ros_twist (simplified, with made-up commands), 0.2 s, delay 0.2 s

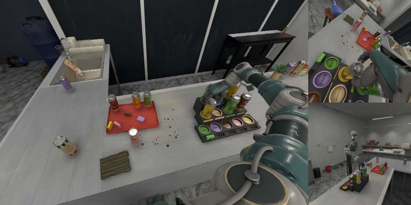R 405 -596 197, 0 0 -100, 40 92 0, 66, tips 15 6 125, 24 87 125, 6 87 126, -10 40 65, -21 39 59. Base. Head -28 46. Camera 124 -46 718, 61 -32 -72, -47 -88 0

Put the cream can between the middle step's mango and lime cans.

twist: {linear: {x: 0.001, y: 0.000, z: 0.011}, angular: {x: 0.00, y: 0.00, z: 0.00}}
gripper: {position: 0.066}
thumb: {thumb_x: 0.000, thumb_y: 0.000, thumb_z: 0.000}
index: {index_x: 0.000, index_y: 0.000, index_z: 0.000}
middle: {middle_x: 0.000, middle_y: 0.000, middle_z: 0.000}
ring: {ring_x: 0.000, ring_y: 0.000, ring_z: 0.000}
little: {little_x: 0.000, little_y: 0.000, little_z: 0.000}
cmd_vel: {linear: {x: 0.000, y: 0.000}, angular: {z: 0.00}}
head: {pan: 0.00, tilt: 0.00}
